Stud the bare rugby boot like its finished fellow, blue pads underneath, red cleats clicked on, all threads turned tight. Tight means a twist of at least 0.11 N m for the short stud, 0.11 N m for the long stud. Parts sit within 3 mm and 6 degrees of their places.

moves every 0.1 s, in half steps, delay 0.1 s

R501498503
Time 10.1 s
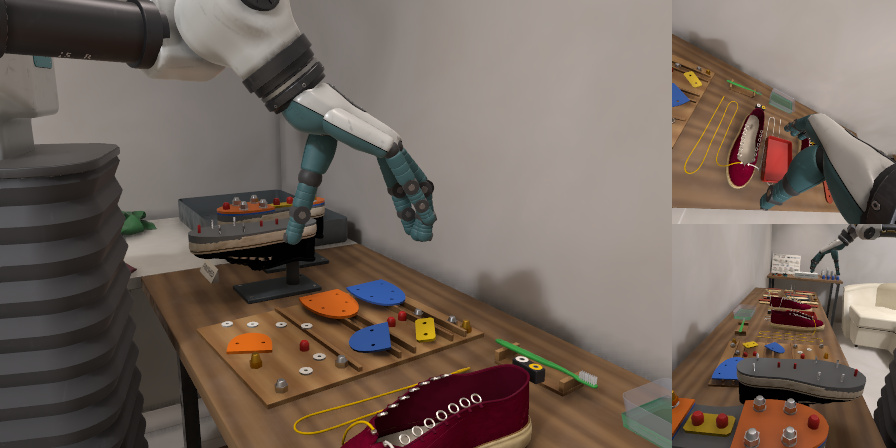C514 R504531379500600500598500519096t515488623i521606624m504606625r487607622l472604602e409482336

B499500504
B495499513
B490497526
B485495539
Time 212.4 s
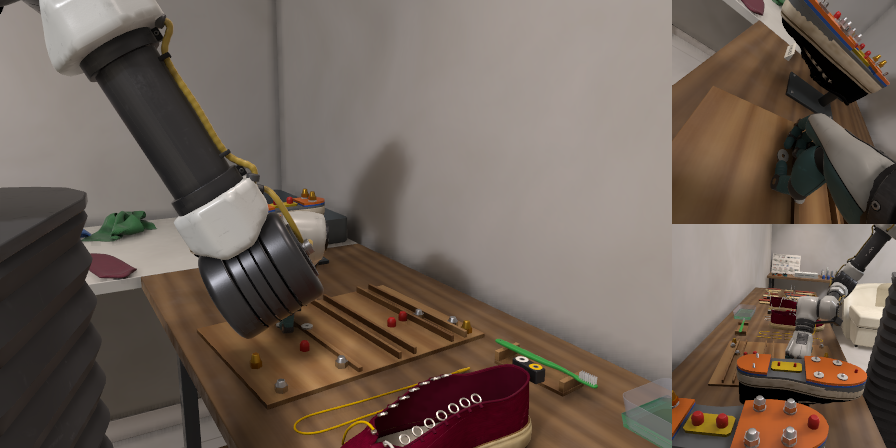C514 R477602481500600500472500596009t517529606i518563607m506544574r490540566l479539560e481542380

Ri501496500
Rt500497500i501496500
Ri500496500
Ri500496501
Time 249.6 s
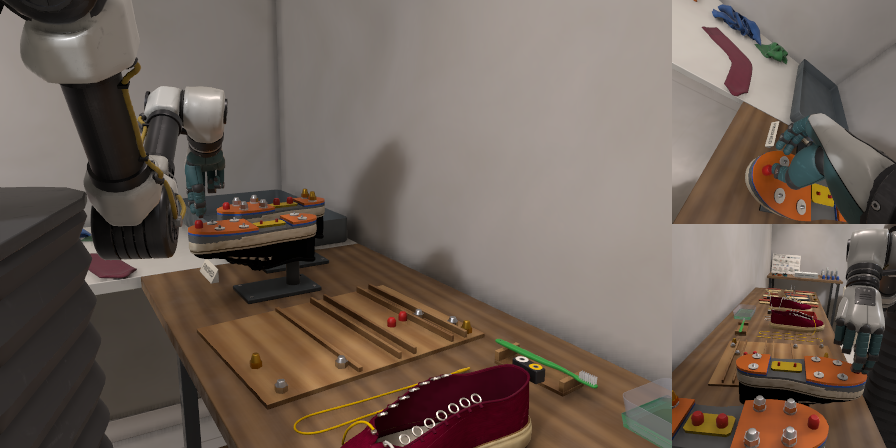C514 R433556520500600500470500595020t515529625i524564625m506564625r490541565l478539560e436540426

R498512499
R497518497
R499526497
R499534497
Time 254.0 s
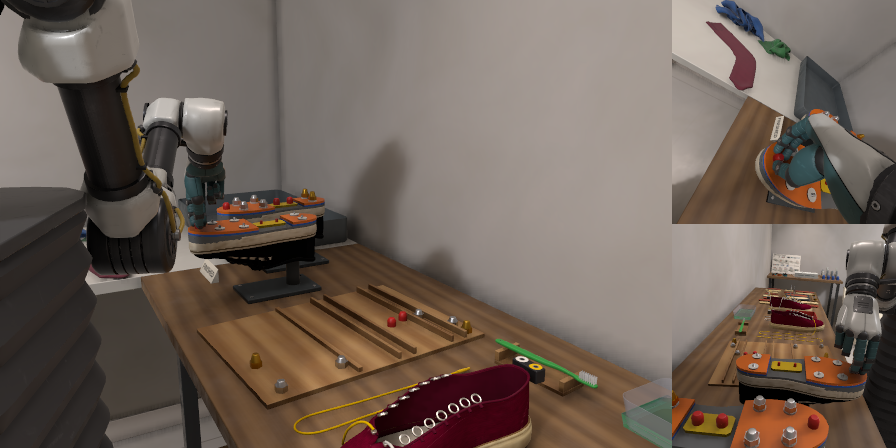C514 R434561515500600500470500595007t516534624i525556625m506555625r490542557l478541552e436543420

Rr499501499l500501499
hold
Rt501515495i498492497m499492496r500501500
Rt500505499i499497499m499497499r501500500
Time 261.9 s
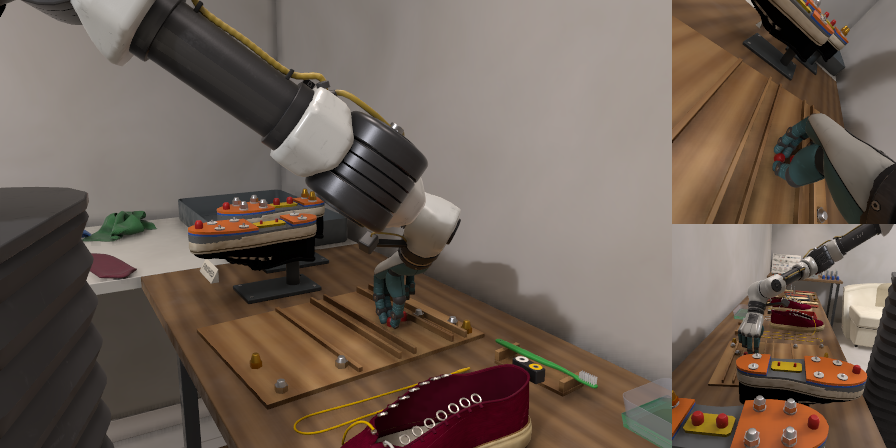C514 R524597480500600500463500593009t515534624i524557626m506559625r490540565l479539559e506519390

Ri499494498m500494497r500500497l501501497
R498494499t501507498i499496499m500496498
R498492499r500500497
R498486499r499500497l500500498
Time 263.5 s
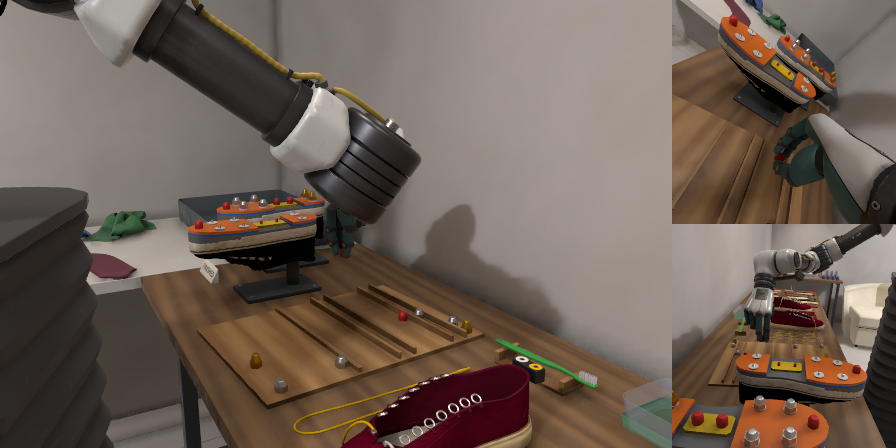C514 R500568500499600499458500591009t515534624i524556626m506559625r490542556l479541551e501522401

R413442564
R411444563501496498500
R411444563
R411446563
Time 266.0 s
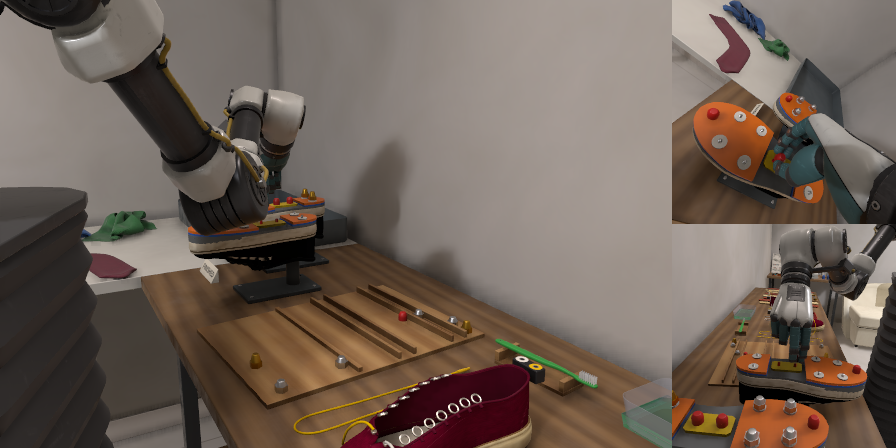C514 R462559527500600500454500589008t515534624i524556626m506559625r490542556l479541551e463532431

R499508497
R499506497
R498502499
hold
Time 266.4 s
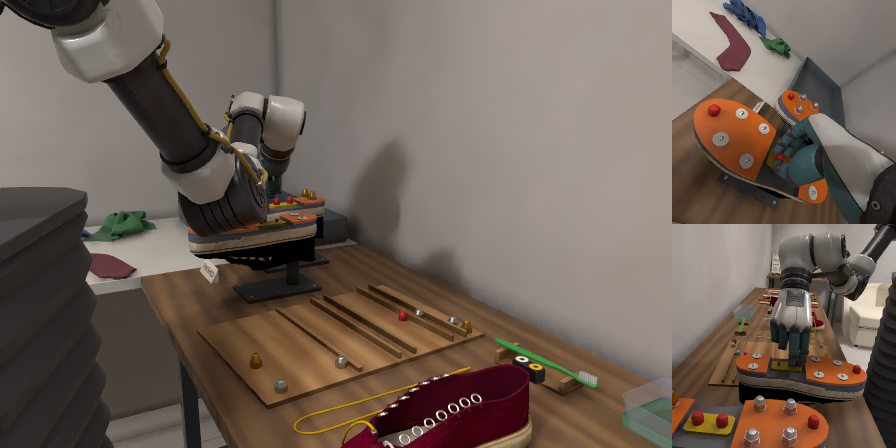C514 R463561527500600500455500589009t515534624i524556626m506559625r490542556l479541551e463532431

hold
hold
Rt500504499i499498499m500498499
Rt500501500i500499500m500500501
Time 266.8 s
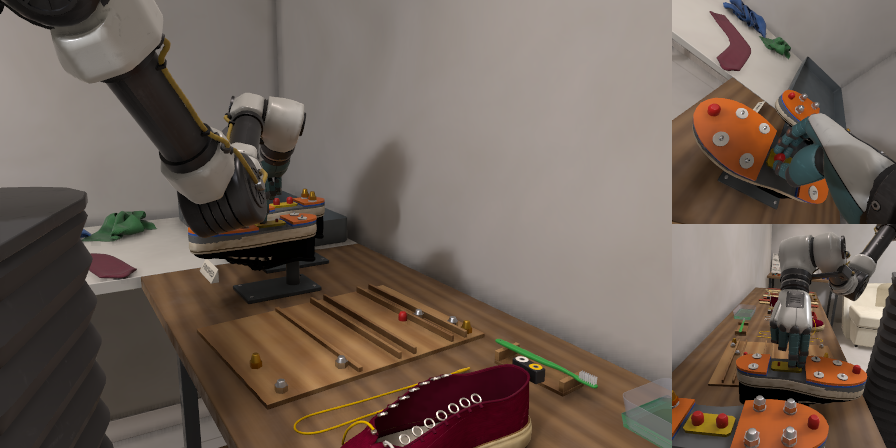C514 R462561527500600500455500589009t515534624i524556626m506558625r490542556l479541551e462532431

Rt500498500i500502500m500502500
R499496497t500496500i500504500m500505500
Rt500496500i500505500
hold
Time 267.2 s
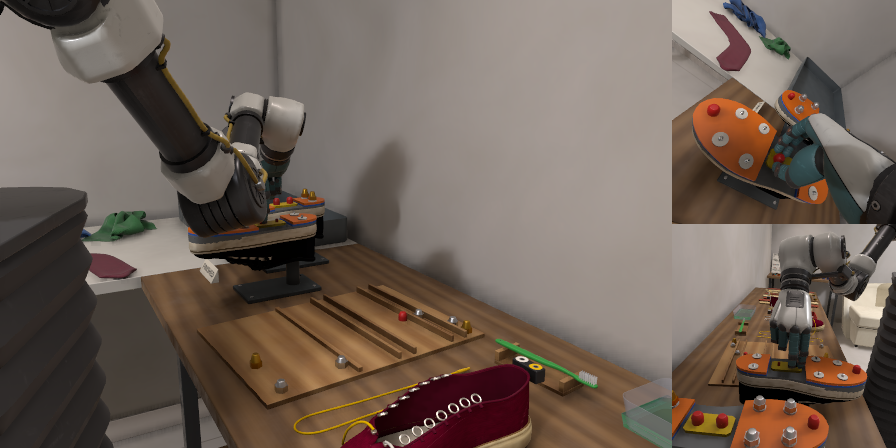C514 R463561528500600500455500589017t515530625i524560626m506563625r490542556l479541551e463532431

Rt500499500i500505500r500499504l500498502
Rm500501500l500498505
Ri500502500r500497505l500499504
Rr500499505l500500503
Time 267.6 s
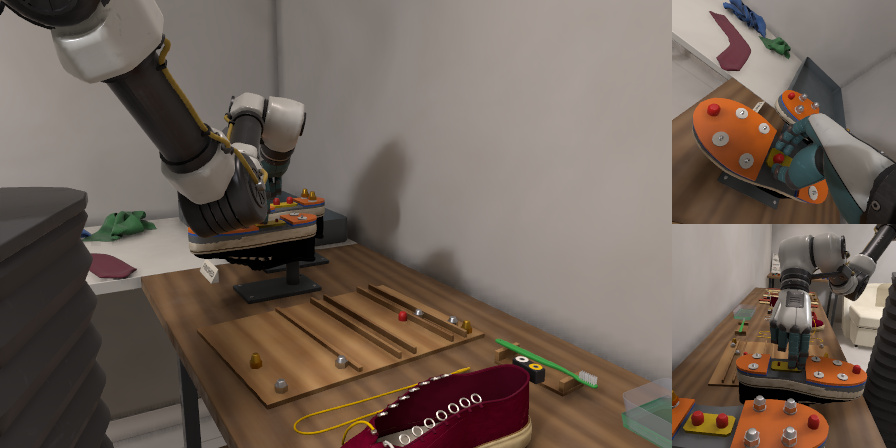C514 R463561527500600500455500589020t515529625i524564626m506564625r490541560l478539555e463532431

R499492497r500499505
R498482499r500501503l501500502
R497476501r500500502
R497476503l500500502
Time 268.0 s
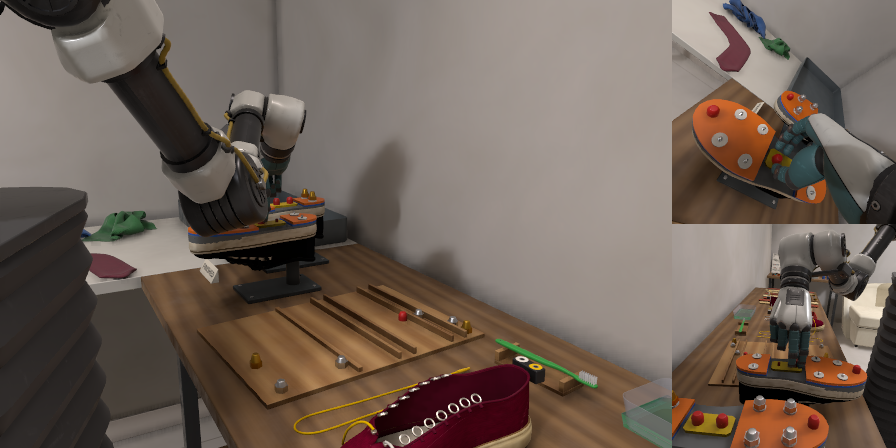C514 R463559528500600500455500589021t515529625i524564626m506564625r490540565l479539557e463532432

R494480511l500500502
R491486520
R490492522
R495498515
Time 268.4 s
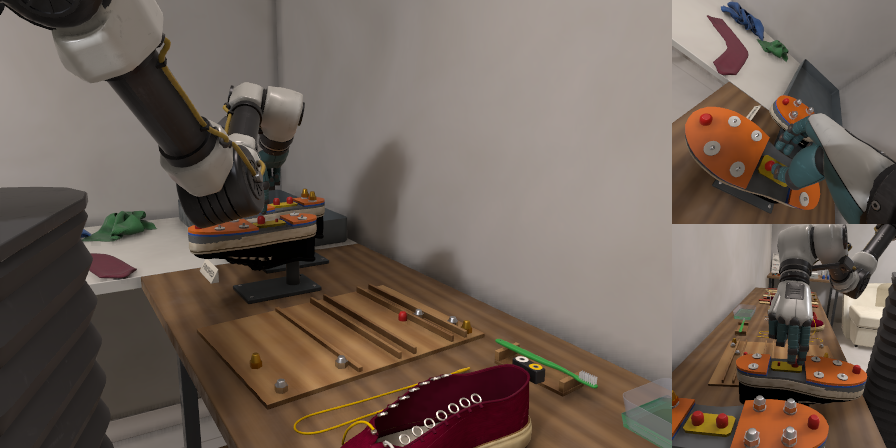C514 R461557531500600500454500589021t515529625i524564626m506564625r490540566l479539559e461529435

R496500505
R498502499
R499506497
R499514497
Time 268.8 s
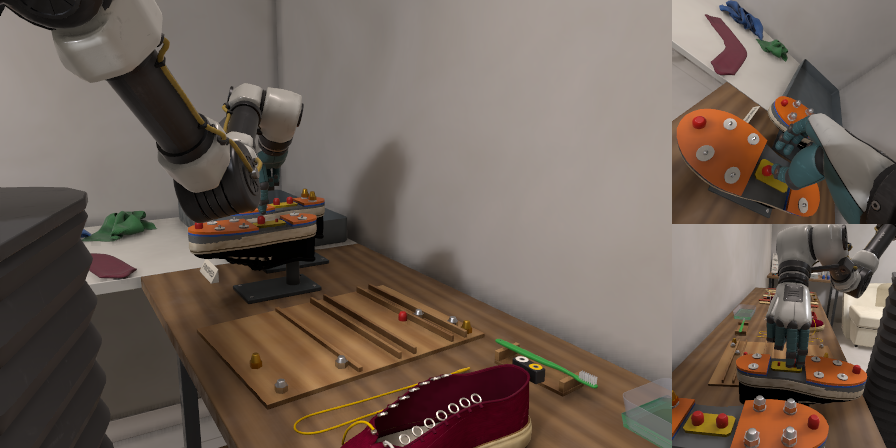C514 R461558532500600500455500589021t515529625i524564626m506564625r490540566l479539559e460529436

R496520499
R497530497t500501500
R497534497
R499536497
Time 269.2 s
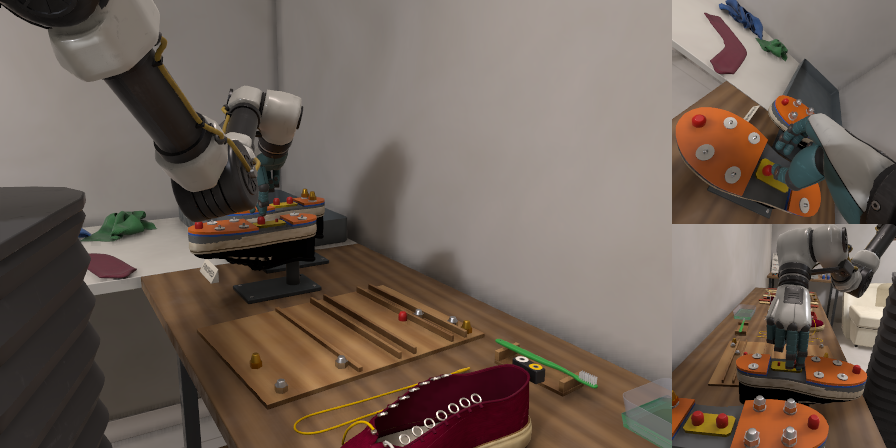C514 R461558532501600501455499589021t515529624i524564626m506564625r490540566l479539559e460529436

R498536499
hold
R496530499
R497516497
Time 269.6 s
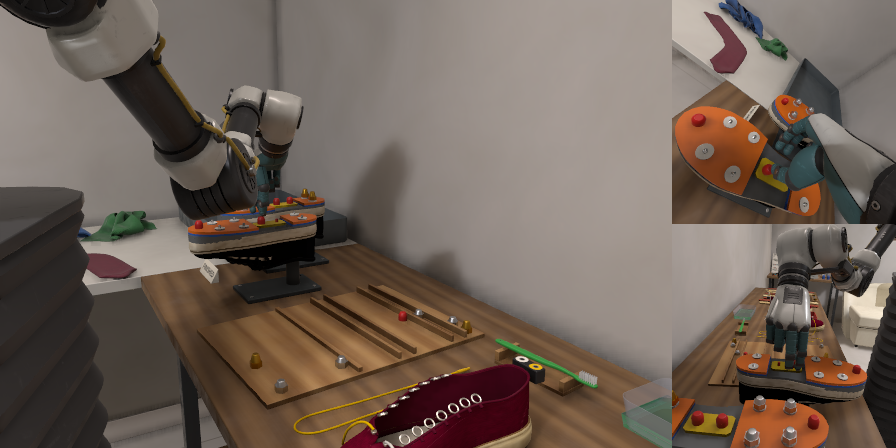C514 R462558532501600500455500589021t516529624i524564626m506564625r490540566l479539559e459528437

R497502497
R497490497t500501501
R497484490
R502484477
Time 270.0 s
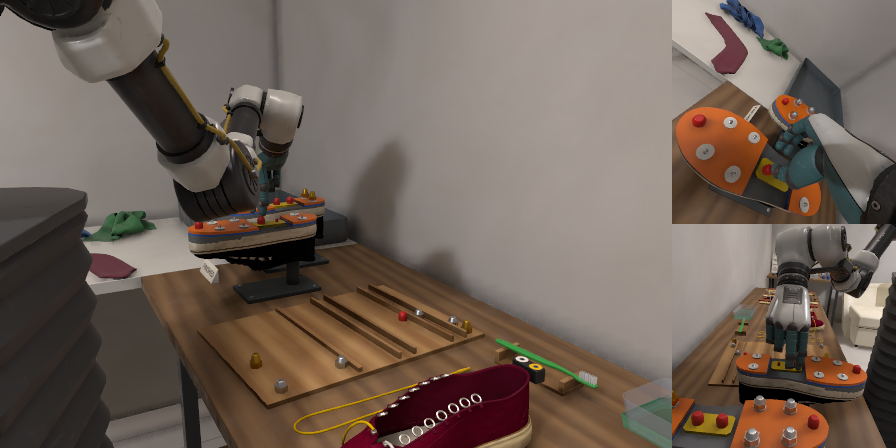C514 R461558532500600500454501589020t515530625i524564626m506564625r490540566l479539559e460529436

R505494470
R505508474
R503516486t500499499
R500518494
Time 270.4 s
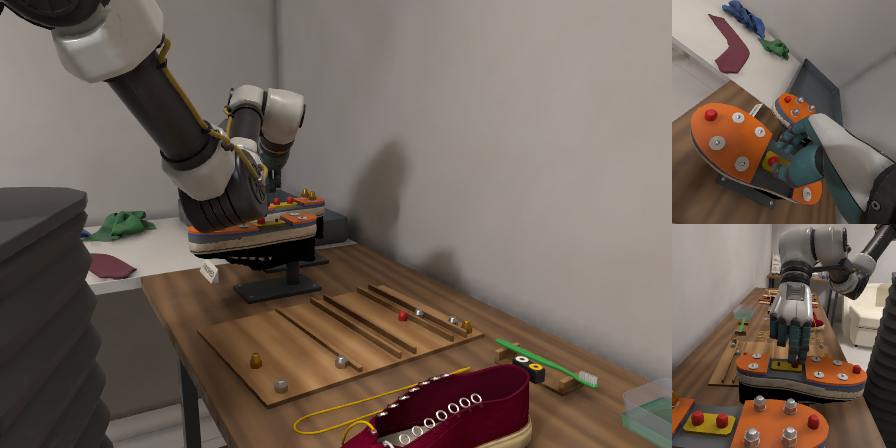C514 R463559528500600500455500589020t515530625i524564626m506564625r490540566l479539559e463532432

R499516497
R497512497
hold
R499498497
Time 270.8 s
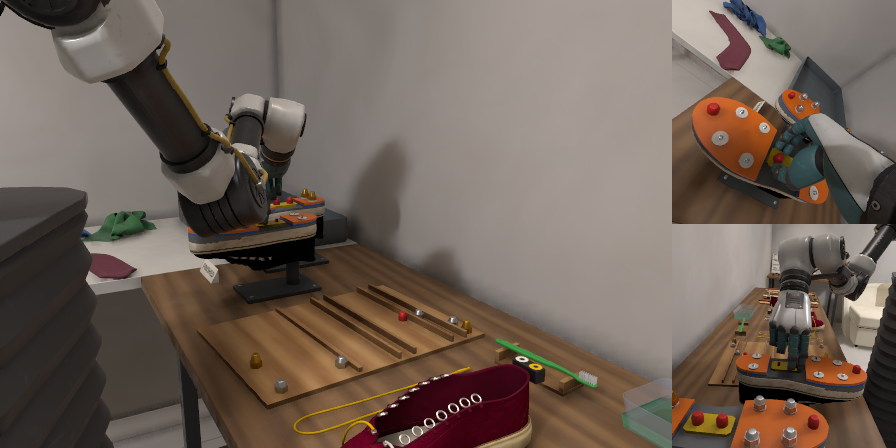C514 R463562528500600500455500589020t515529624i524564626m506564625r490540566l479539559e463532431

hold
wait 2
Rt500504500i500494500m500495500
hold
Rt500504500i500493499m500495500
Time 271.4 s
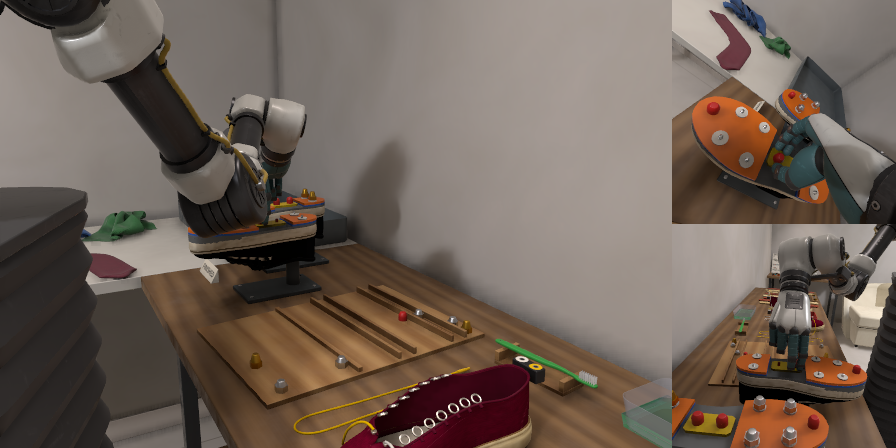C514 R463562528500600500455500589014t515531624i524560626m506561625r490540566l479539559e463532431

Rt500501501i500493500m500495500
Rt500499500i500494500m500495500
Ri499500500m500495500
Rt500503499i499496498m500499499
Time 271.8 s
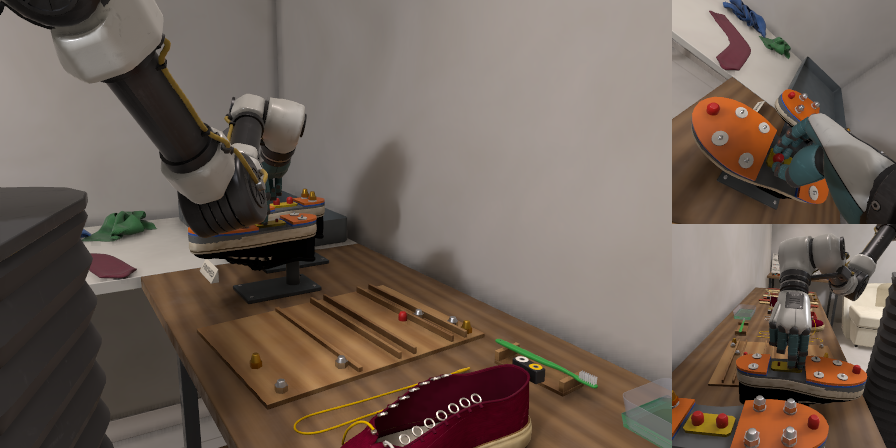C514 R463562528500600500455500589011t515531625i524556626m506556626r490540566l479539559e463532431

Rt501512497i498493498m500497498r500500499l500500499
Rt502518495i498489497m500494497r500500497l500500497
Rm500493497l501500497
Rt501516495i498490496r500500497
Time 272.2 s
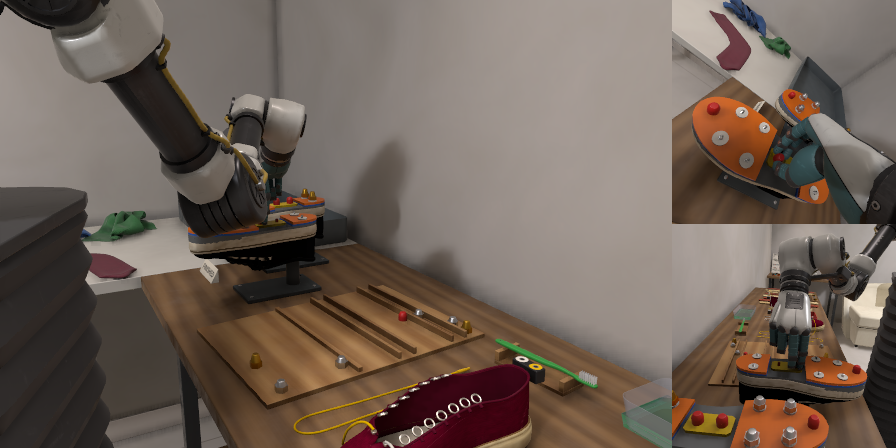C514 R463562528500600500455500589008t515533624i524556626m506556625r490540564l479539557e463532431

Rr500500497l501501498
Rl500500498
Rr500500497l500500498
Rr500500497l500500498
R499494497
R497492497r500501498l500501498
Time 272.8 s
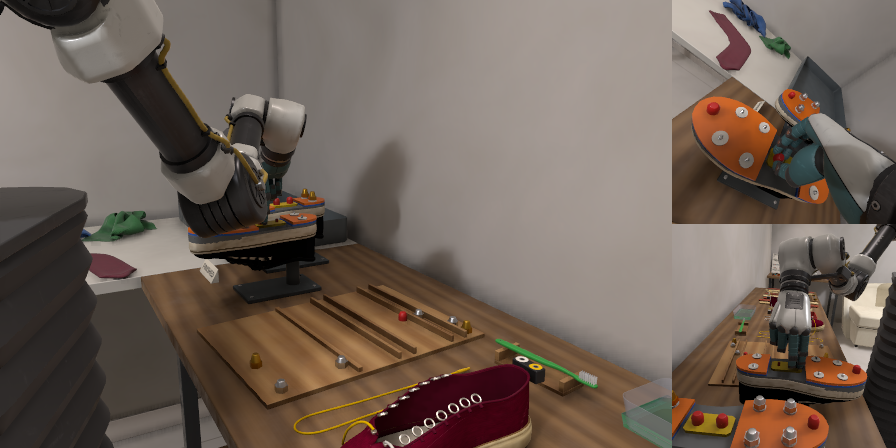C514 R463562528500600500455500589007t515533624i525555626m507556625r491540559l479540554e463532431

R499490497
Rt502517494i497490496m499492496r499501498
Rt502520493i497489495m499491495r499501499l500501499
Rt502521492i497487495m499490495
R498490499r500502499l500501499
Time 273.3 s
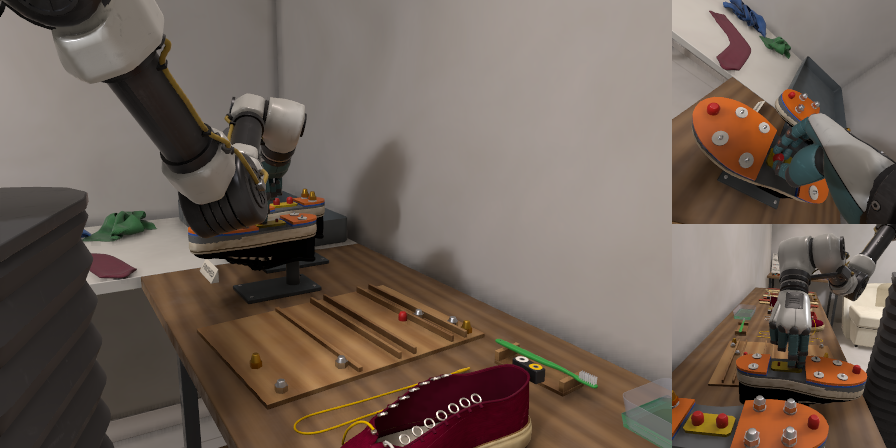C514 R463562527500600500455500589006t515534624i526555626m506556625r490542557l478542551e463532431

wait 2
R496492499t501511497i497494498m500495498
Rt499500500i499500500m500501500r500499500
Rt500498500i500502500m500503500
Rt500496500i501504500m500504500
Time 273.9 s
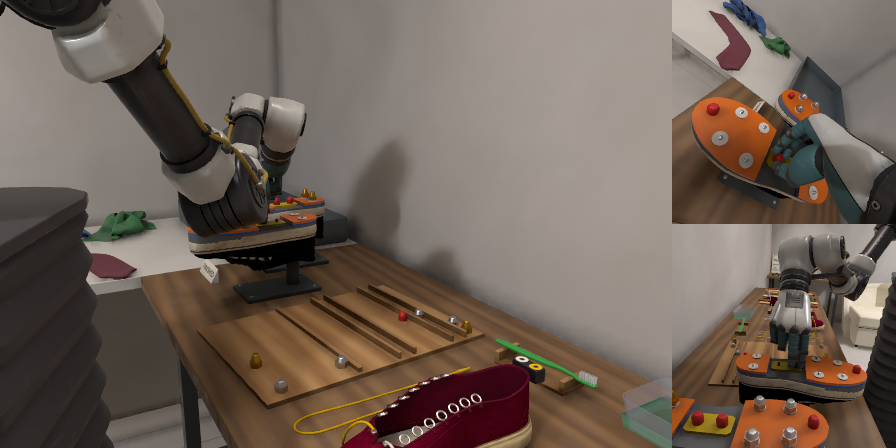C514 R463561528500600500455500589010t515532625i525556626m506557625r490542556l478542551e463532431

Rt500493500i501513500m500510500r500499502l500499502
Ri499510499m500508500r500499504l500499503
Rt500498500i498506499l501498506
Rr500499506l500499504
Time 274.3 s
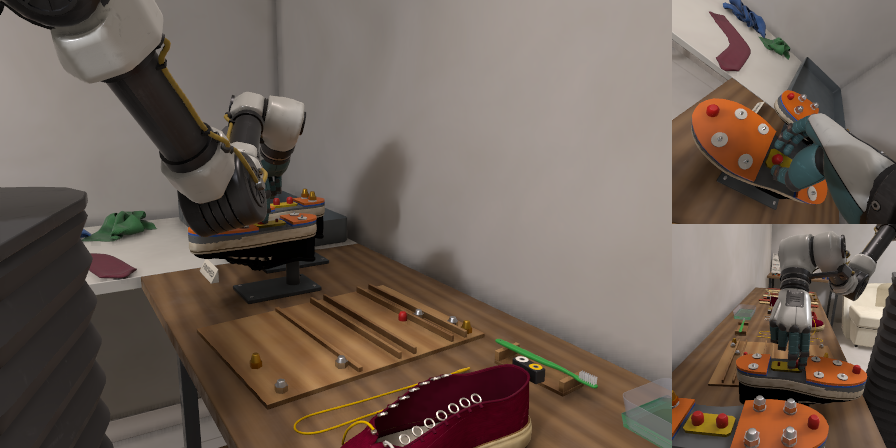C514 R463561528500600500455500589025t515526625i525566625m506566625r490541559l478540554e463532431

Rt500502500l500500503
Rr500500504l500500502
R499494497r500500502
R499490497r500500502
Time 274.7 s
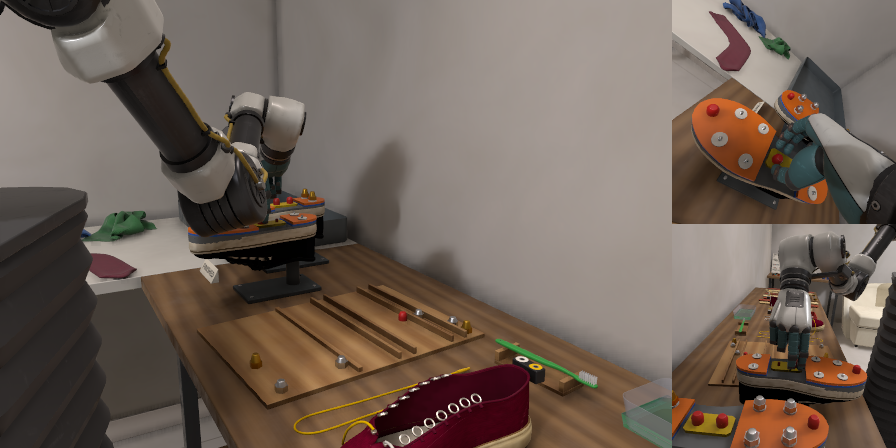C514 R463561528500600500455500589024t515528625i524566625m506566625r490540564l478540558e463532431

R499482497l500500501
R497478497
R499472497500498500500
R501462496
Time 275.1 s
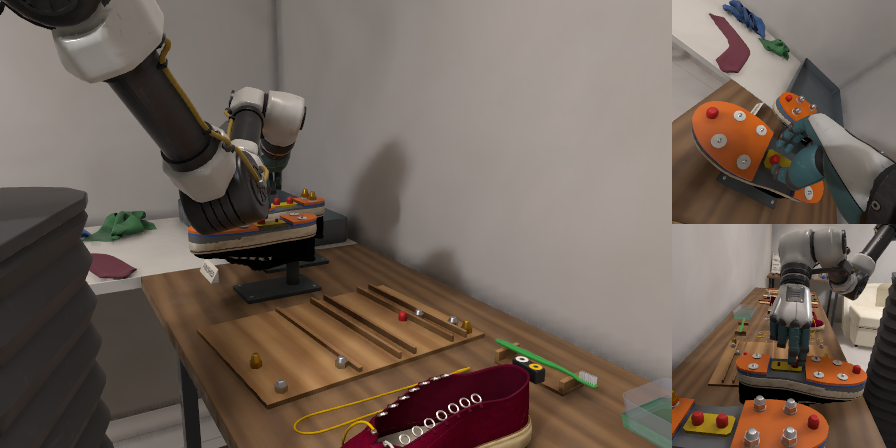C514 R463558528500600500454500589024t515528625i524566625m506566625r490540566l478540559e463532432

R513458488503494503500l501499501
R532466476504490506500
R559486462506486506500
R579504448506488506500
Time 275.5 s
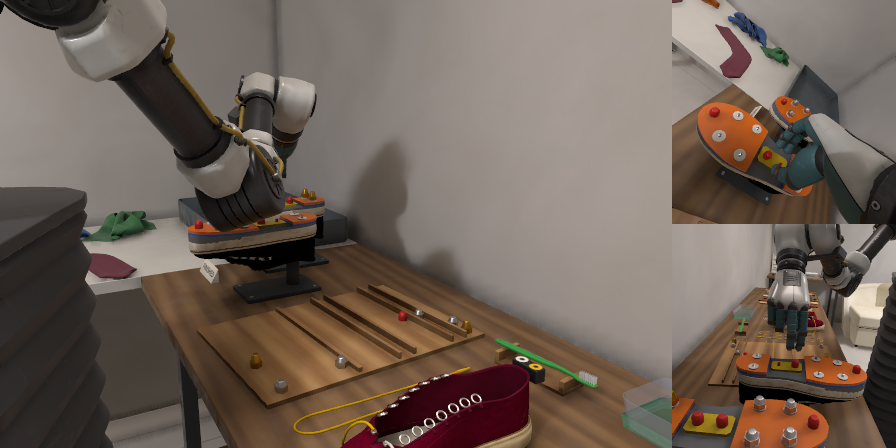C514 R469552524497600503449496586024t515528625i524566625m506566625r490540566l479539559e473530428

R588520438504492501500
R589530437501496496500
R587538442498496495500
R587544448494492494500
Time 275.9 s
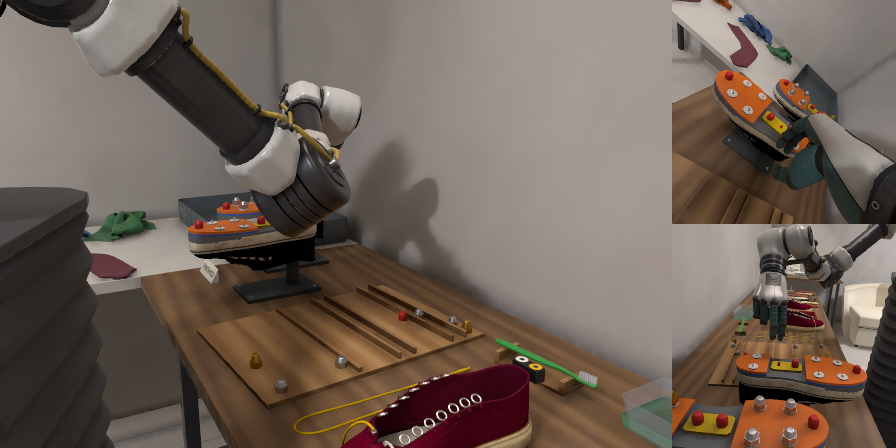C514 R485557513498600504445495584024t515528625i524566625m506566625r490540566l479539560e488527417

R589546449491490495500
R591548450492488497500
R589546449494488500500
R590546445496490501500
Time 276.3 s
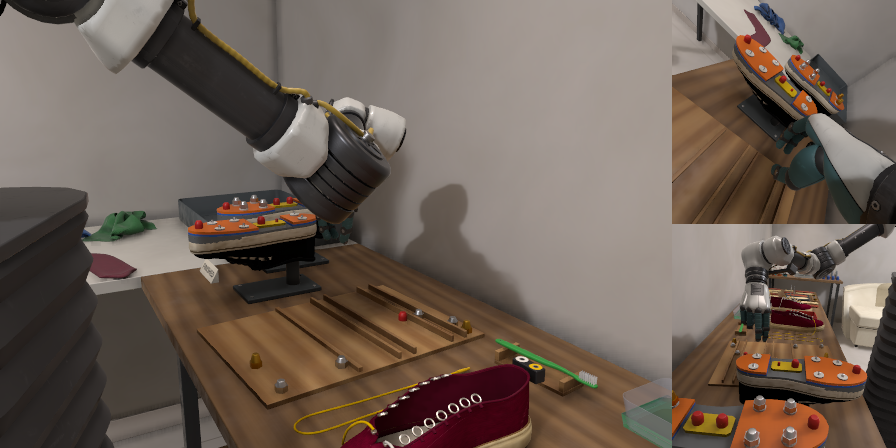C514 R506568502500600499438501579024t515528625i524566625m506566625r490540566l479539560e501519408

R587548442498492499500
R584550439500492500500
R574554442503494499500
R561558450
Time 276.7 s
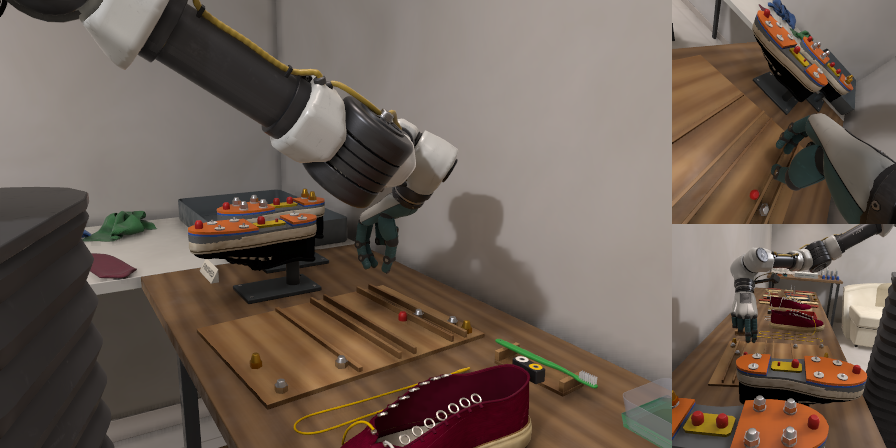C514 R522578491500600498435501576024t515528625i524566625m506566625r490540566l479539560e505516406

R543558463503498499500
R520552480
R502534494
R496516499
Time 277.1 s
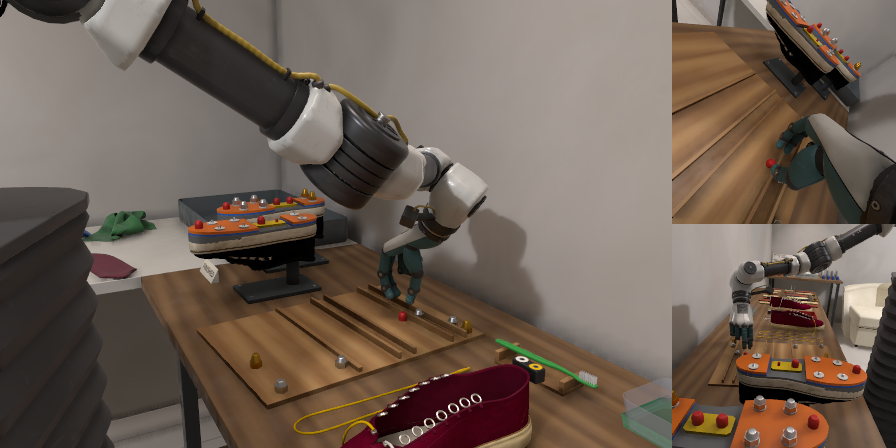C514 R529590486500600500434500575024t515528625i524566625m506566625r490540566l479539560e503517408

hold
hold
hold
R496494499
hold
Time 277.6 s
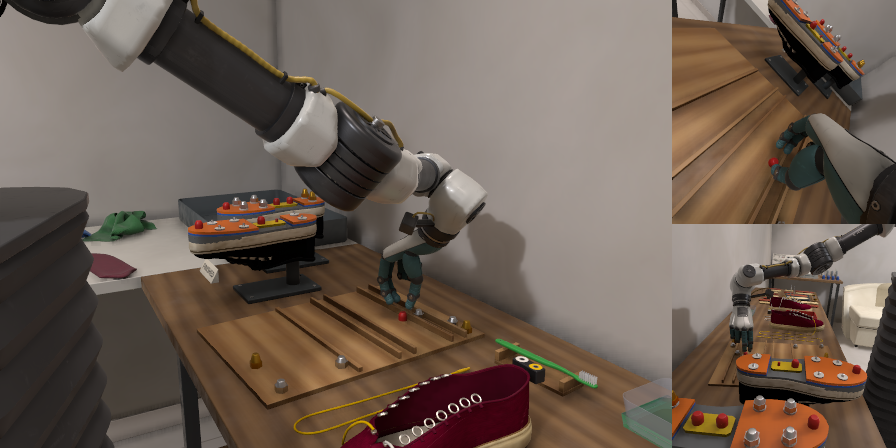C514 R530591486500600500434500575024t515528625i524566625m506566625r490540566l479539560e502517409

hold
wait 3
R497506497
R494516498
R494520498
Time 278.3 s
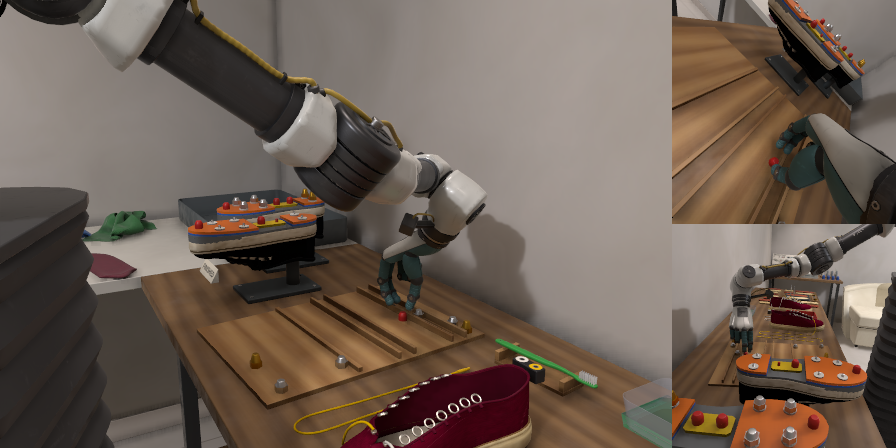C514 R529593486500600500434500575024t515528625i524566625m506566625r490540566l479539560e501518410

R496518499
R496514499
R495510496
R495504496
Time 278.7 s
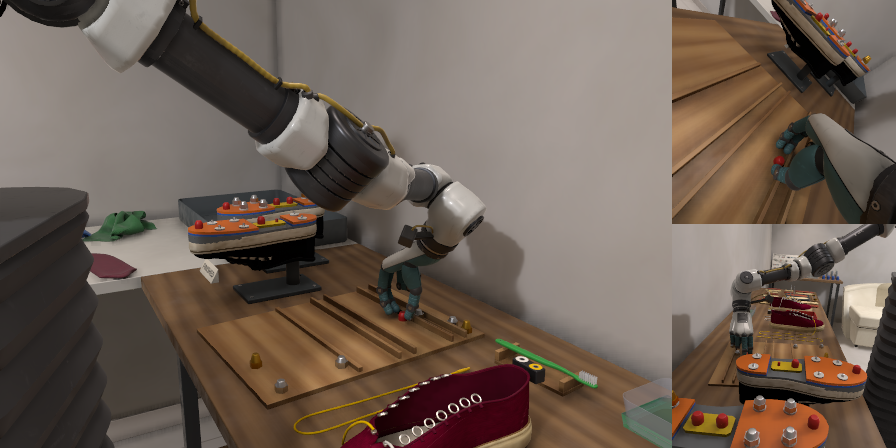C514 R529597486500600500434500575024t515528625i524566625m506566625r490540566l479539560e499518414

hold
R497496497
hold
hold
hold
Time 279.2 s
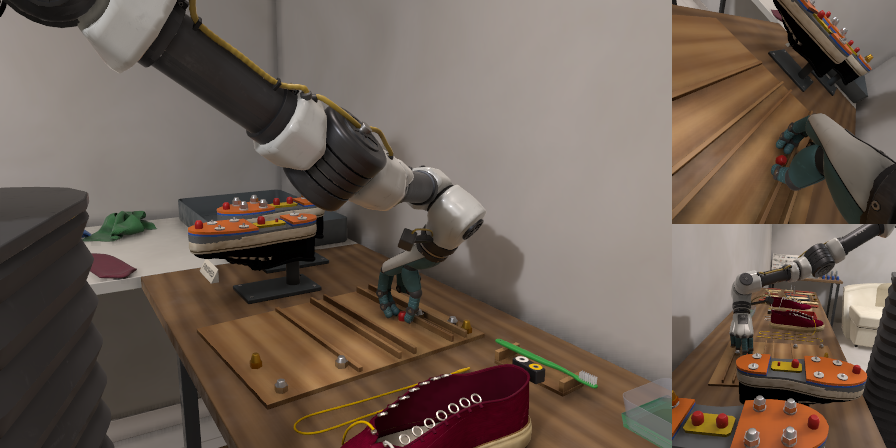C514 R529597486500600500434500575024t515528625i524566625m506566625r490540566l479539560e498518415

hold
hold
R495494496
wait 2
R495494496
hold
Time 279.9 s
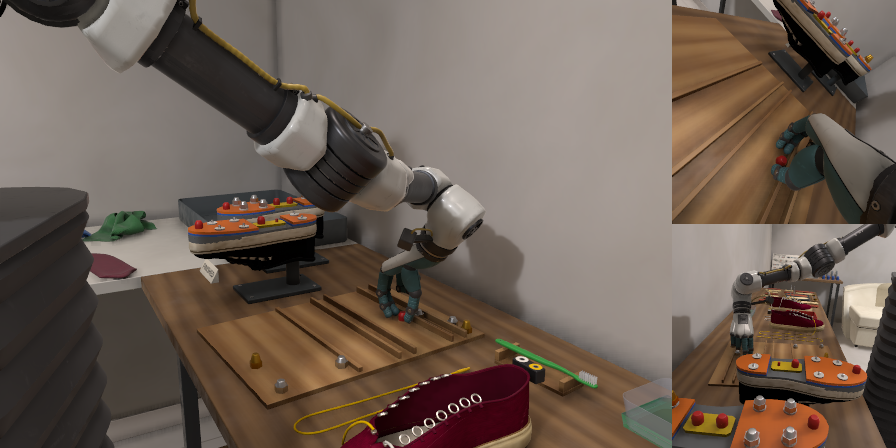C514 R529597486500600500434500575024t515528625i524566625m506566625r490540566l479539560e499519414

hold
Rt500506500i500495500m500495500
hold
Rt500506500i500495500m500495500
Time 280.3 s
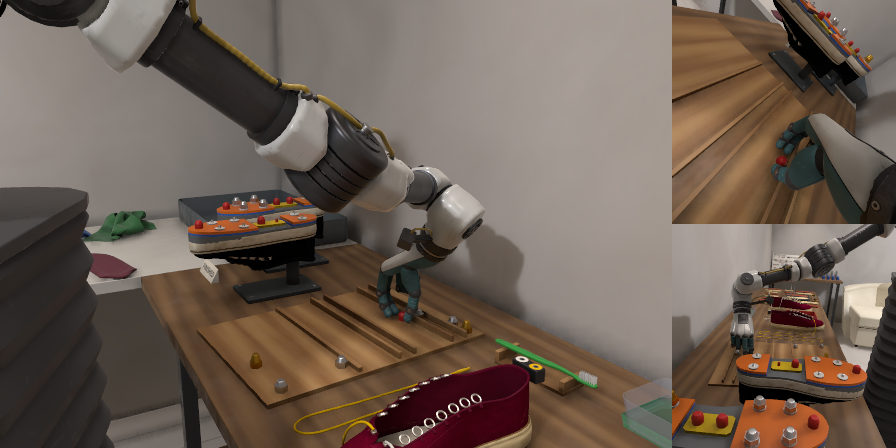C514 R529597485500600500434500575019t515530625i524564625m506564625r490540566l479539560e499519414

Rt500505500i500495500m500495500
Rt500505500i500495500m500495500
Rt500500499i500495500m500500499
Rt500500499i500495500
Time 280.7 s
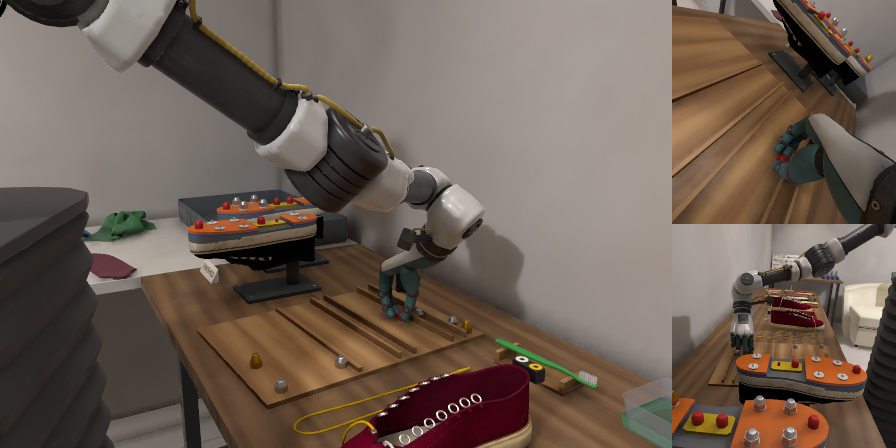C514 R529597486500600500434500575010t515534625i524559625m506560626r490540566l479539560e499519414

Ri500495500
Ri500494500
Rt500505499i499499499m500498500
Rt500509498i499498498m500496499r500500497l500500498
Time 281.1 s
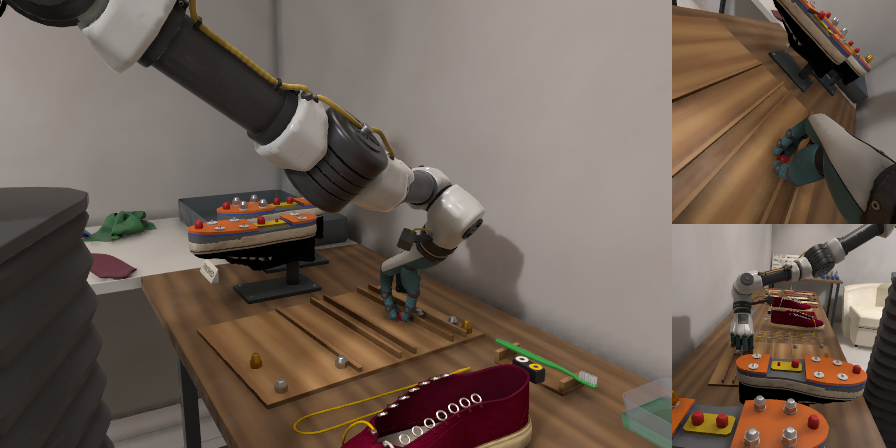C514 R529597485500600500434500575008t515534624i524552626m506561625r490540566l479539560e499519414

R497494497t500505499i499501499m500497499
Rm500496499r500500497l501500497
Rm500495498r500500497
Rt500504499l500500498
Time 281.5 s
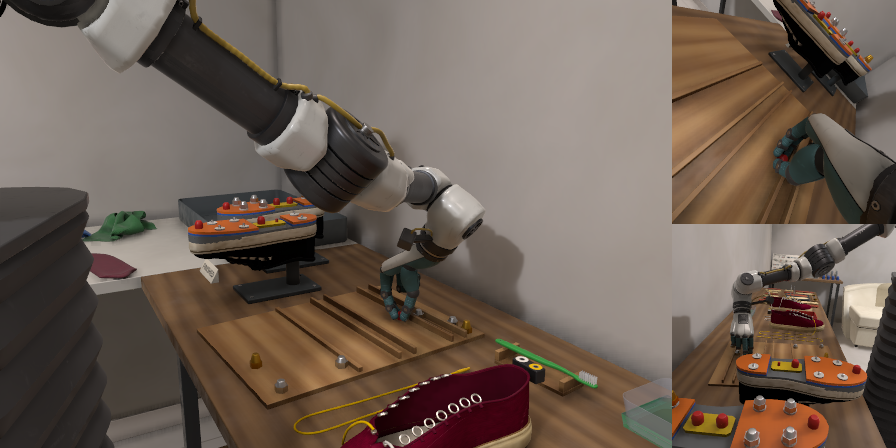C514 R529597485500600500434500575006t516536624i523552624m506561625r490540563l479539557e499519414

R497490497i500499500r500501498l500501498
R497484497r500501498
R497480497t499505499l500501498
R496470499r499501498
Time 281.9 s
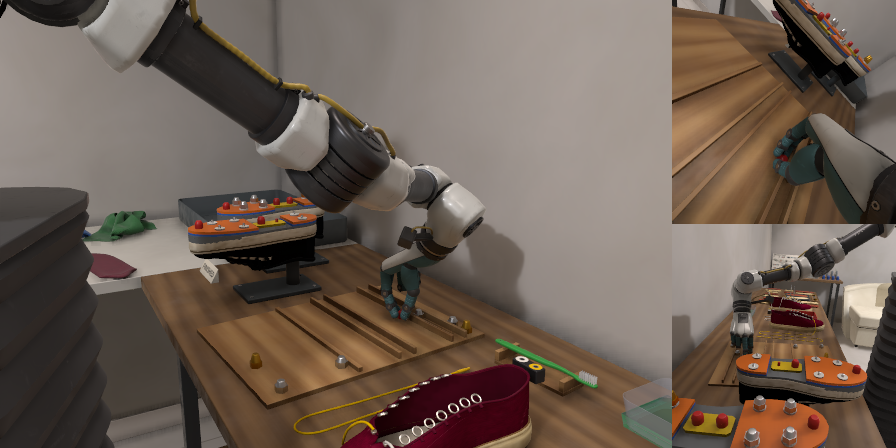C514 R529596485500600500434500575006t516536624i523551625m506561625r491541560l479540555e500518412

R494456500t499506498m500495498
R481440510500502500500i500499499l500501499
R461428524m500494498r500501499l500501499
R443424541499504502500t499506498i500499500
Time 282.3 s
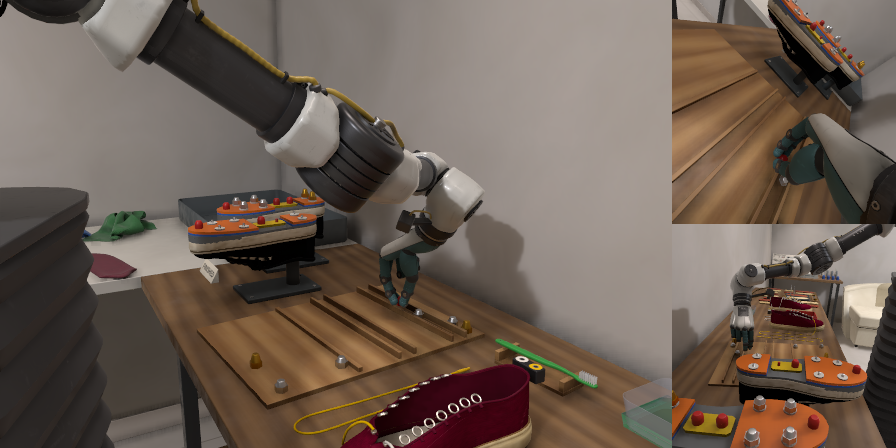C514 R528589486500600500434500575005t516536624i523551624m506561625r490541559l478541553e503517407

R428428553499506502500r500501499
R419432560499508502500t499507498r500501499l500500499
R416436561500508500500
R418438562500508500500r500501499
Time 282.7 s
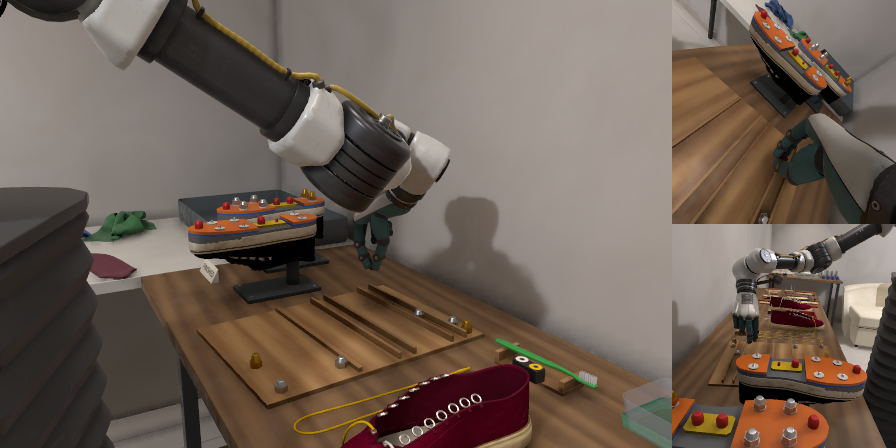C514 R515575496499600499437500577004t516536624i523550624m507561626r490542558l478541552e504517406

R416440561500508500500m499493497r500500499
R416440561500510500500l500501499
R412442560500510500500r500500499
R412442560502510501500
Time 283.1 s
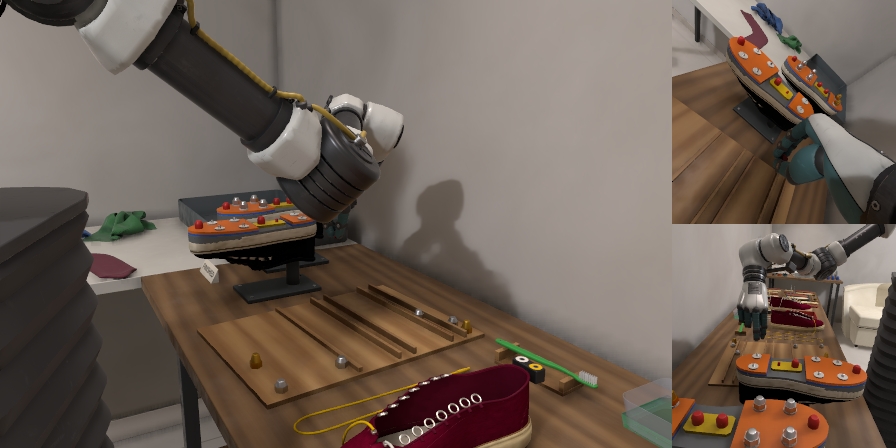C514 R496562511499600499443501582004t516537624i523550624m506561625r490543557l478542551e492524418

R412444560503510499500
R414446560503512499500
R416452557501512498500t499508497i500499499
R427468548500510500500
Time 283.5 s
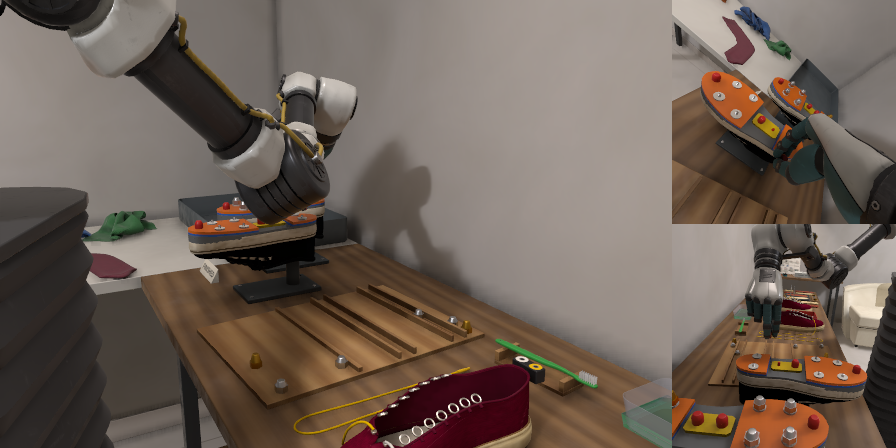C514 R481552522499600500448500586004t516537624i523550624m506561625r490543556l478542551e480526427

R442488536500508500500
R462510522501506498500t499508498m500492497
R481528510
R493530502
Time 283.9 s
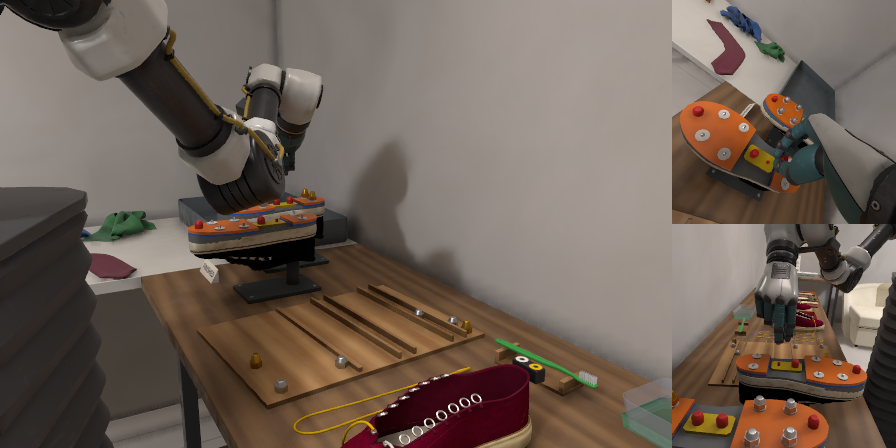C514 R469550530500600500453500589003t516537624i523549624m506561625r490543556l478542551e467526436

hold
hold
Rt498504499i500501501m500494498
R499496497500502500500t498502499i500502501r500500501l501499501
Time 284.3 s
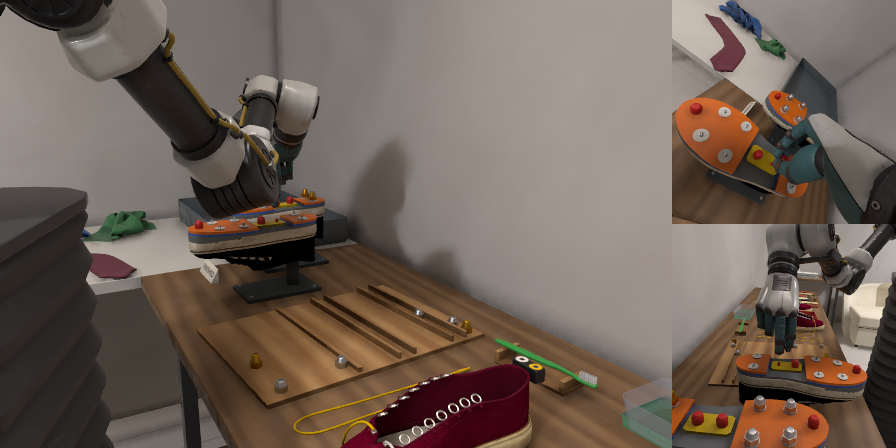C514 R468554531500600500454500589003t516537624i523549624m506561626r490543556l478542551e466527436

Rr500499502l501499502
Rt499504499m500495498l501499502
Rm500496498r500499502
hold
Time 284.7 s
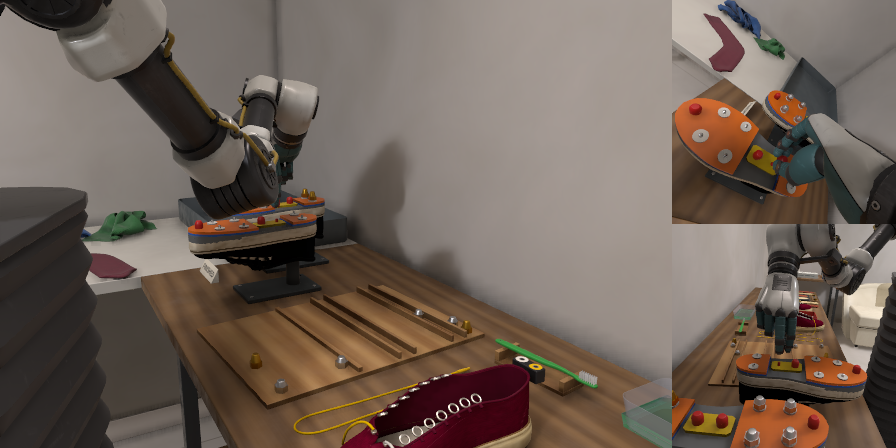C514 R468554531500600500455500589006t515535625i523551625m506560626r490542558l478541553e466527435

hold
R499498497t500506498
Ri500499500
Rm499495498
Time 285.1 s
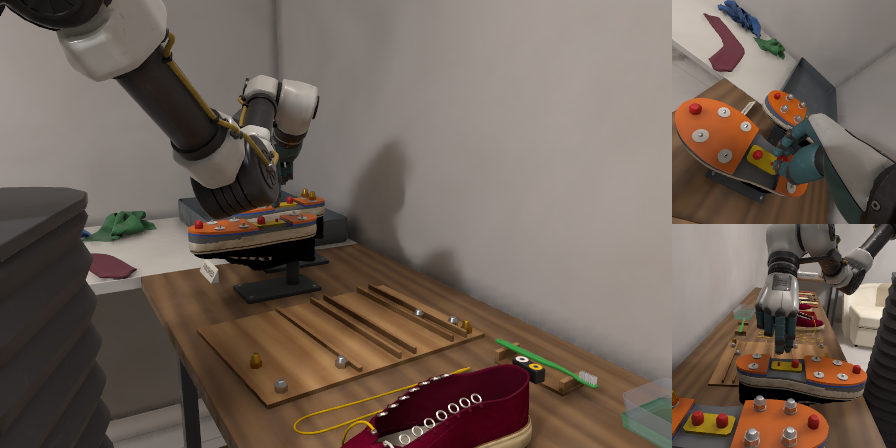C514 R468554531500600500455500589006t515535625i523551625m507560625r490542559l478541553e466527435

Rr500500499
hold
Rt499506499m500494498r500501499
Rl500500499
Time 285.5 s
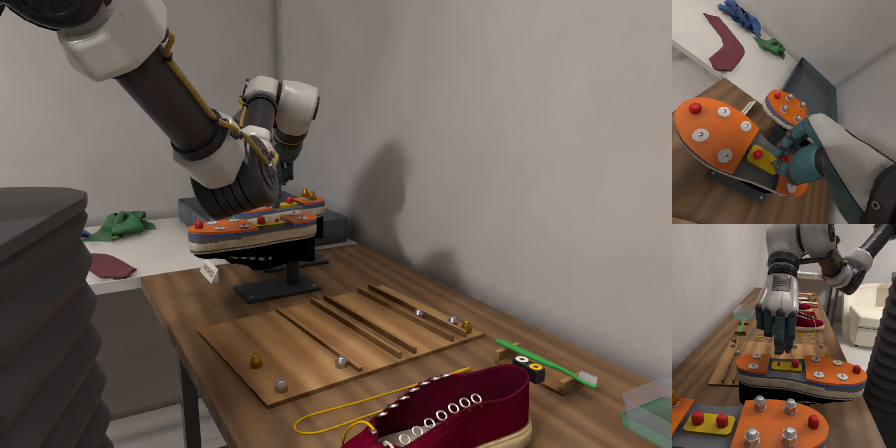C514 R469554531500600500455500589005t516536624i523550625m506561625r490542558l478541553e466527435

Rt499506498m500494497
Rr500500499
Rt499507497i500499499
Rt499507498l500501499
